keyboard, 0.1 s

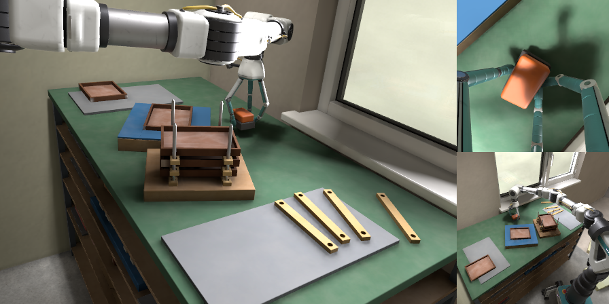R 94 450 1144, 0 100 0, 89 0 46, 36, tips 0 -42 199, 6 15 194, -5 15 194. Base. Camera 1290, 4 44 90, 100 -8 0

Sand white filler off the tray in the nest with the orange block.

> a15 r14 s1 q2 x15
